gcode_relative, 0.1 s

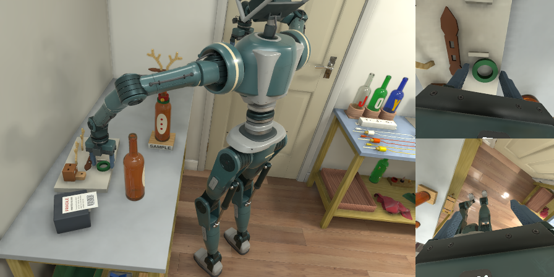R 326 -200 408, 0 0 -100, 0 -100 0, 110. L 307 572 43, -1 0 -100, -73 -68 1, 68. Base. Camera -658 946 926, 57 -58 -58, -65 -75 11

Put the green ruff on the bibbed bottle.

T2 G91 G1 X0.0 Y0.2 Z-0.8
